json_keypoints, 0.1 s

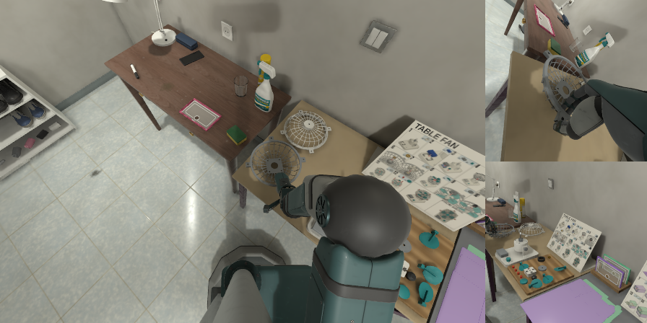R 99 486 85, 14 5 -99, -8 100 4, 22, tips 15 27 124, 22 63 126, 4 64 126. Base. Head 90 65. Camera -60 234 884, 0 42 -91, 100 0 0
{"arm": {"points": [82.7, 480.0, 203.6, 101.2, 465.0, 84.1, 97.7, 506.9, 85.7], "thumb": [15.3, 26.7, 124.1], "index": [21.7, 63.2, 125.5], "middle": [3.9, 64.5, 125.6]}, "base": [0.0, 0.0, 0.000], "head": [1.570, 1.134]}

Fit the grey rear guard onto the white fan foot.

{"arm": {"points": [82.8, 477.6, 214.3, 100.6, 471.7, 95.0, 98.3, 499.1, 96.4], "thumb": [18.6, 57.0, 112.2], "index": [20.2, 42.0, 117.3], "middle": [4.3, 53.1, 121.1]}}
